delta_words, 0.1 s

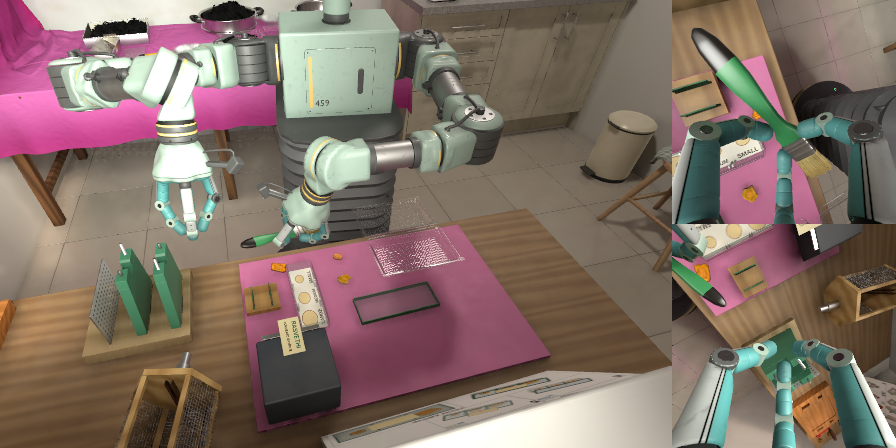R -243 474 510, 0 95 -32, -64 -24 -73, 20, tips 0 -18 146, 15 9 147, -15 9 147. L -92 605 626, -37 91 18, -39 -33 86, 30, tips 0 24 132, 18 -11 131, -21 -12 132. Base. Camera 688, 1 67 74, 100 -1 0

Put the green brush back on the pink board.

R right 22 down 28 near 1 tipaway 5 cw 10 tipright 3 close 1t500500501i500500500m500500500 L right 22 down 2 near 13 tipaway 4 ccw 11 tipright 4 close 15t500495497i500502499m503505498 B500500500
